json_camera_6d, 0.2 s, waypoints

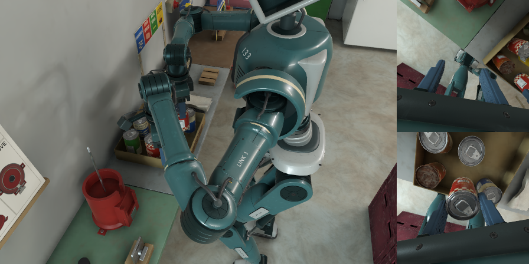R -60 -77 1099, 2 71 70, -26 -68 69, 53. L -90 49 866, 2 70 71, -17 -70 70, 61. Base. Camera 1692, -3 -70 -71
{"right": {"position": [-0.060, -0.077, 1.099], "rotation": [-0.965, 0.199, -0.171, -0.262, -0.676, 0.689], "gripper": 0.053}, "left": {"position": [-0.090, 0.049, 0.866], "rotation": [-0.986, 0.132, -0.104, -0.167, -0.698, 0.697], "gripper": 0.061}, "base": [0.000, 0.000, 0.000]}

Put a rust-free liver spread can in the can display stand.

{"right": {"position": [-0.065, -0.108, 1.097], "rotation": [-0.988, 0.121, -0.093, -0.151, -0.695, 0.703], "gripper": 0.042}, "left": {"position": [-0.090, 0.049, 0.866], "rotation": [-0.986, 0.132, -0.105, -0.167, -0.698, 0.697], "gripper": 0.061}, "base": [0.000, 0.000, 0.000]}
